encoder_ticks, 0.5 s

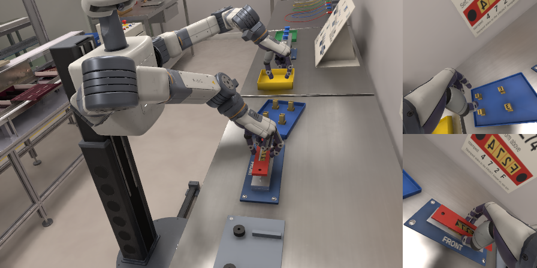R joints -53 139 49 123 64 -57 89, 523 -162 72, 0 0 -100, 100 0 0, 35, tips 15 21 124, 24 70 126, 7 71 125, -10 43 56, -22 42 51. L joints 100 50 -83 116 68 -85 65, 542 177 161, 0 1 -100, -100 1 0, 22, tips 15 -21 124, 15 -73 125, 6 -43 74, -10 -40 66, -21 -39 60. Torso joints 653. Base. Camera 639 -942 612, -30 81 -51, 95 27 -14
1439,3625,2608,3445,2781,1402,3063,35,15,21,124,24,70,126,7,71,125,-10,43,56,-22,42,51,3185,2622,1101,3372,2825,1083,2793,22,15,-21,124,15,-73,125,6,-43,74,-10,-40,66,-21,-39,60,653,0,0,2048

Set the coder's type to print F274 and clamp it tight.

1429,3630,2606,3444,2767,1401,3080,20,18,44,118,23,58,123,6,60,122,-11,43,56,-22,42,51,3185,2623,1101,3373,2825,1083,2794,22,15,-20,124,15,-73,125,6,-43,73,-10,-40,66,-22,-39,59,653,0,0,2048
